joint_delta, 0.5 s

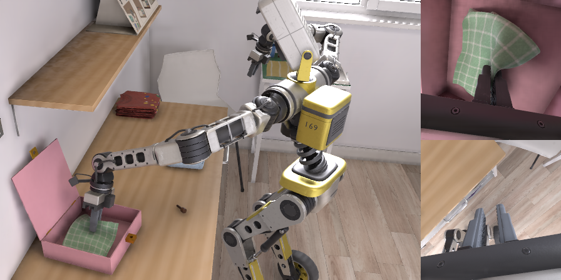R joints 124 66 -107 127 -85 83 -124, 394 -248 251, 30 2 -95, 6 -100 0, 18. L joints 109 87 -134 68 77 -66 11, 303 712 50, -10 37 -92, 37 -85 -38, 4. Torso joints 342. Base. Camera -556 1300 1002, 51 -68 -53, -78 -63 6

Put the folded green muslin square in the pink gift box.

R504499503497505504498500 L470492510470607530449501 T497 B500500500
